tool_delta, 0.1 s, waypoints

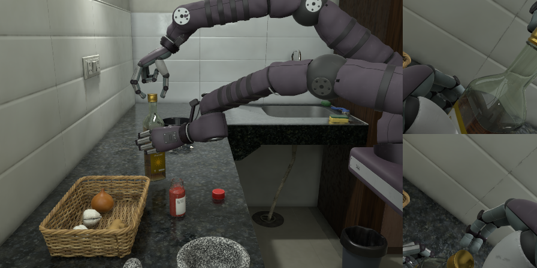R -154 176 1084, 0 100 0, -100 0 -5, 45, tips 15 12 139, 24 72 140, 6 72 141, -9 32 70, -22 32 63. L -157 325 1085, -43 40 81, 89 1 46, 55, tips 17 -8 140, 21 -78 141, 4 -78 141, -12 -78 136, -28 -73 120. Camera 467, 0 27 96, 100 0 0

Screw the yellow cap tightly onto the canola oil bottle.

R500500503500501501499t500500500i500500500m500500500r500500500l500500500 L499500500500500500486t501465492i499519496m500513497r500506499l500500500
